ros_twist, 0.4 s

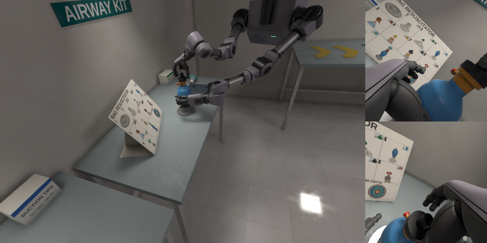R 663 -180 259, 0 -1 -100, 26 -97 1, 70, tips 15 4 124, 24 90 126, 5 89 125, -11 40 66, -27 38 59. L 669 -151 142, -17 -97 -16, -99 17 0, 96, tips 15 26 117, 27 -119 116, 5 -119 117, -17 -119 114, -42 -113 95. Base. Camera 1248 622 654, -45 -66 -60, -77 63 -12

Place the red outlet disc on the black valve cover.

right_twist: {linear: {x: -0.035, y: -0.082, z: 0.118}, angular: {x: 0.04, y: -0.05, z: 0.00}}
right_gripper: {position: 0.070}
right_thumb: {thumb_x: 0.000, thumb_y: 0.000, thumb_z: 0.000}
right_index: {index_x: 0.000, index_y: 0.000, index_z: 0.000}
right_middle: {middle_x: 0.000, middle_y: 0.000, middle_z: 0.000}
right_ring: {ring_x: 0.000, ring_y: 0.000, ring_z: 0.000}
right_little: {little_x: 0.000, little_y: 0.000, little_z: 0.000}
left_twist: {linear: {x: 0.014, y: 0.181, z: 0.020}, angular: {x: 0.06, y: 0.01, z: 0.09}}
left_gripper: {position: 0.096}
left_thumb: {thumb_x: 0.000, thumb_y: 0.000, thumb_z: 0.000}
left_index: {index_x: 0.000, index_y: 0.000, index_z: 0.000}
left_middle: {middle_x: 0.000, middle_y: 0.000, middle_z: 0.000}
left_ring: {ring_x: 0.000, ring_y: 0.000, ring_z: 0.000}
left_little: {little_x: 0.000, little_y: 0.000, little_z: 0.000}
cmd_vel: {linear: {x: 0.000, y: 0.000}, angular: {z: 0.000}}
